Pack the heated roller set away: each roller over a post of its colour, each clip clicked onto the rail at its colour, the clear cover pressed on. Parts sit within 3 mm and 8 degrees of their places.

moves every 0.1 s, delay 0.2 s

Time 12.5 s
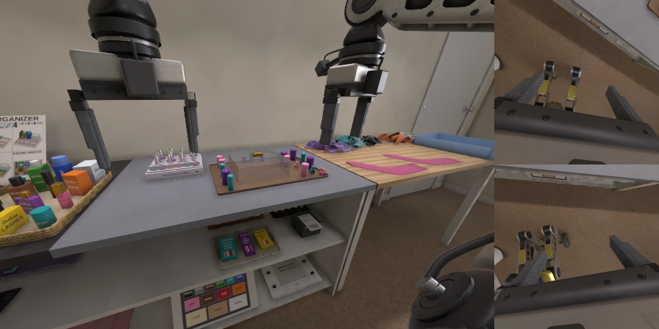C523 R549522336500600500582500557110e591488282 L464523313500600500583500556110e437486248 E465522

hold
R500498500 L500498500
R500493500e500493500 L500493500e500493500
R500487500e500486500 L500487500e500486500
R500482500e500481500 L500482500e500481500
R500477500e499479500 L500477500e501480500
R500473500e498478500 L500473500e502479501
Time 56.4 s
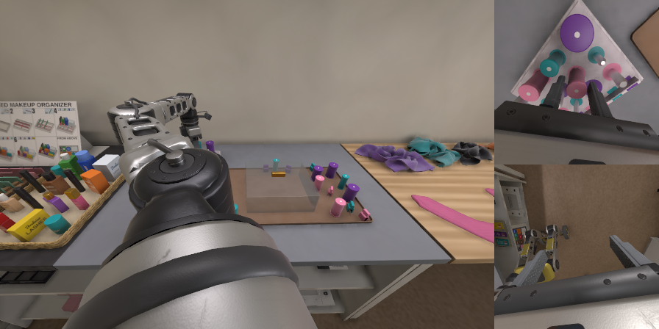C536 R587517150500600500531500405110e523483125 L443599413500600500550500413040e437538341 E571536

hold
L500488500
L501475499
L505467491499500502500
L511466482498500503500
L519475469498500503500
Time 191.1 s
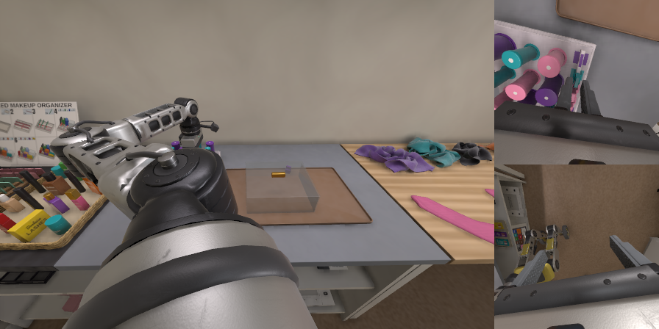C536 R587517150500600500531500405110e523483125 L451598389501600500499500400015e421544323 E571536

L552488507499509496500e519498525
L556495508499509496500e523499527
L557499507499509496500
L557500507500509495500
L556500507500509495500
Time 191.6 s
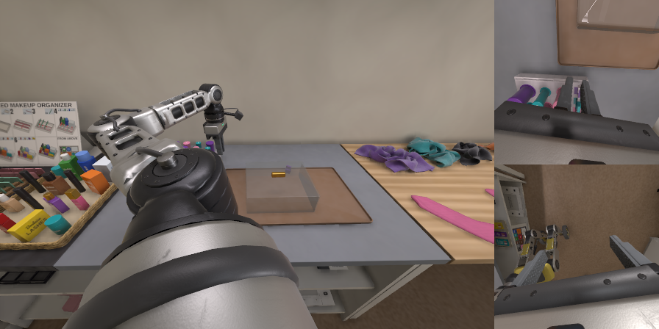C536 R587517150500600500531500405110e523483125 L478588392507600498482499402015e430542334 E571536

L556501507499509496500
L556502507499509496500
L557503507499509496500
L556504507499509496500
L556506507498509496500
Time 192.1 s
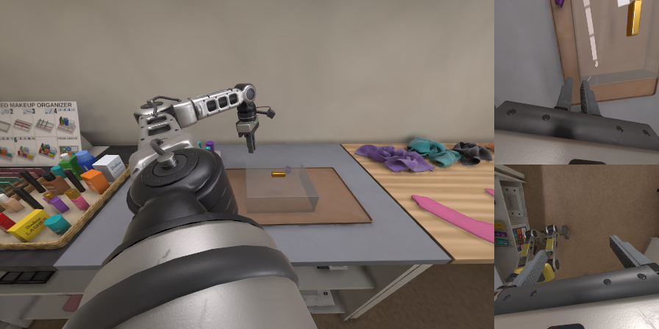C536 R587517150500600500531500405110e523483125 L509588396514599494465500406015e447539348 E571536

L555508507498508496500
L552512506499508496500
L546514505499508496500
L533515504499506497500e535498504
L521514503500504498500e523499502
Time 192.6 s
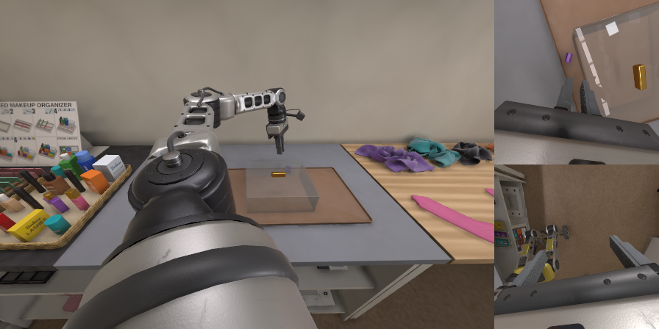C536 R587517150500600500531500405110e523483125 L539593399520597488450499413015e472535357 E571536

L510508502e511500500
hold
hold
hold
hold
